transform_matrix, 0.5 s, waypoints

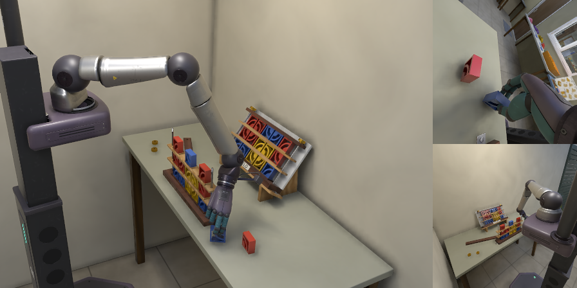R 372 -380 55, -19 12 -97, -63 -78 3, 18, tips 15 30 124, 24 63 125, 7 63 125, -10 41 61, -21 40 55. Base. Camera -317 -1326 960, 51 73 -45, 83 -56 4
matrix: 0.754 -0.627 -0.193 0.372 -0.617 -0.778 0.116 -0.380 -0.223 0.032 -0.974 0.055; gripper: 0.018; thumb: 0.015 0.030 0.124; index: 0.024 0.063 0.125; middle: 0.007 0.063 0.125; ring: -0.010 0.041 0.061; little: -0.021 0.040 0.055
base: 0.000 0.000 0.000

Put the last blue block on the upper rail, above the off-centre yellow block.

matrix: 0.877 -0.430 -0.216 0.394 -0.426 -0.902 0.069 -0.381 -0.225 0.031 -0.974 0.111; gripper: 0.003; thumb: 0.016 0.040 0.121; index: 0.023 0.059 0.124; middle: 0.006 0.059 0.123; ring: -0.010 0.042 0.056; little: -0.022 0.042 0.052
